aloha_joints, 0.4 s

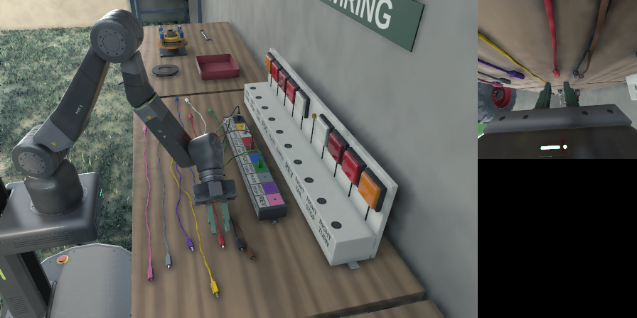R joints 15 47 103 -82 53 -38, 517 -315 822, 0 -82 -58, 100 0 0, 24. Torso joints 343. Base. Camera 407 -982 1520, 19 79 -58, 97 -23 0
[0.262, 0.817, 1.790, -1.427, 0.925, -0.668, 0.22, 0.343, 0.000, 0.000, 0.000]

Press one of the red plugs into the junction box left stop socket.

[0.276, 0.870, 1.793, -1.488, 0.918, -0.594, 0.00, 0.343, 0.000, 0.000, 0.000]
